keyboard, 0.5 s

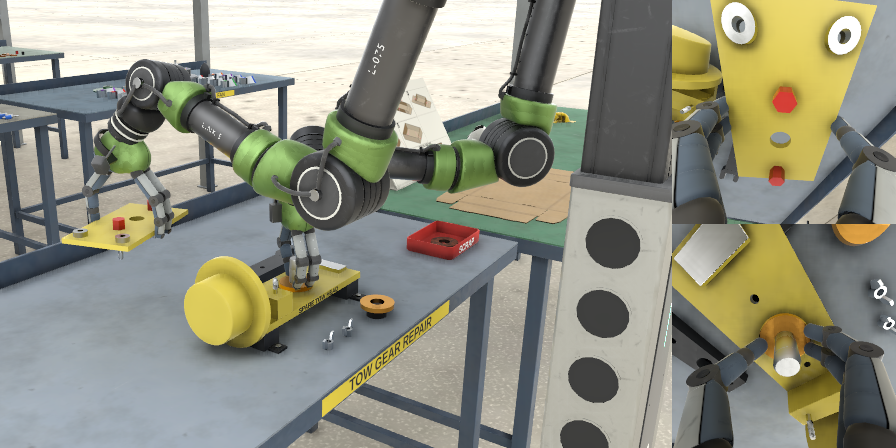R -61 501 1201, 1 100 -3, 44 -3 -90, 40, tips 0 -27 143, 12 30 146, -12 30 146. L -331 387 1135, 0 100 0, -97 0 26, 104, tips 0 59 145, 12 -62 147, -12 -62 147. Base. Camera 565, 1 32 95, 100 -2 0

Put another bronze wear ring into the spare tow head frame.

R> a1 f1 thumb 0 -48 25 index 0 41 16 middle 0 41 15 L> x14
